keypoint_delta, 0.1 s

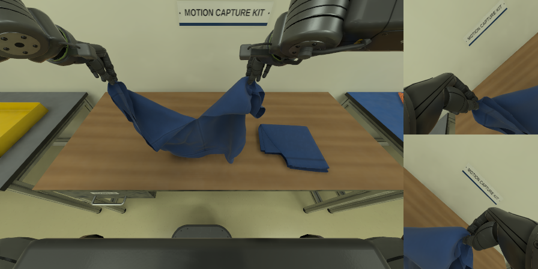R 137 200 357, 1 98 20, 0 -20 98, 0, tips 13 33 105, 17 45 106, 3 42 106, -10 38 102, -23 40 91. L -253 200 357, 0 98 19, 0 19 -98, 0, tips 13 -33 106, 18 -44 106, 4 -44 106, -10 -38 102, -24 -40 92. Base. Head 0 52. Camera 1439, 0 79 62, 100 0 0

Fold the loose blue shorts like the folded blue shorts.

R501530526499499503499499503t503533482i499480491m501488493l500500500 L500530527499501499499498507t505463480i498522490m501510495r500499500l500499500 E500500
